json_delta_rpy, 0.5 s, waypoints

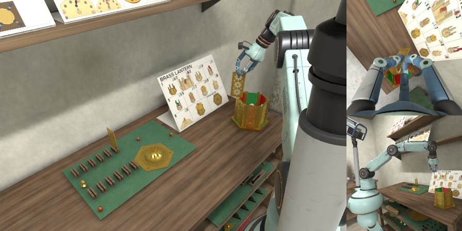R 474 -488 1110, 40 27 -87, 54 -84 -1, 0, tips 0 -8 146, 5 4 146, -5 4 146. Base. Camera -61 406 1587, 61 -55 -57, -69 -72 -5

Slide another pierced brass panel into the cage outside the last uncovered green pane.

{"arm": {"position": {"x": -2.3, "y": -7.4, "z": 2.0}, "rotation": {"roll": 0.0, "pitch": 0.0, "yaw": 0.5}, "grip": 0.15, "thumb": {"thumb_x": 0.0, "thumb_y": 19.7, "thumb_z": -13.0}, "index": {"index_x": -23.9, "index_y": -15.0, "index_z": -20.0}, "middle": {"middle_x": 23.1, "middle_y": -14.6, "middle_z": -19.2}}}
